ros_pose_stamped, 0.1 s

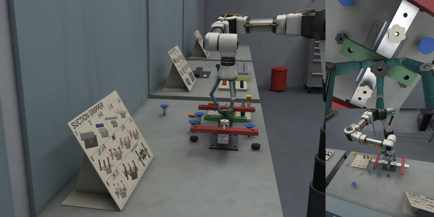R 470 -120 139, 0 -2 -100, -88 48 -1, 28, tips 0 -20 199, 18 10 199, -17 11 199. Base. Camera 1136 1337 603, -25 -93 -27, -97 26 0
pose: {position: {x: 0.4697, y: -0.1200, z: 0.1389}, orientation: {x: 0.511, y: -0.859, z: 0.007, w: 0.006}}
gripper: {position: 0.0278}
thumb: {thumb_x: 0.0000, thumb_y: -0.0204, thumb_z: 0.1988}
index: {index_x: 0.0179, index_y: 0.0098, index_z: 0.1991}
middle: {middle_x: -0.0171, middle_y: 0.0106, middle_z: 0.1988}
base: {forward: 0.0000, left: 0.0000, turn_left: 0.000}

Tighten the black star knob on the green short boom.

pose: {position: {x: 0.4698, y: -0.1211, z: 0.1387}, orientation: {x: 0.221, y: -0.975, z: 0.005, w: 0.004}}
gripper: {position: 0.0130}
thumb: {thumb_x: 0.0000, thumb_y: -0.0046, thumb_z: 0.1938}
index: {index_x: -0.0041, index_y: -0.0012, index_z: 0.1911}
middle: {middle_x: 0.0029, middle_y: -0.0024, middle_z: 0.1909}
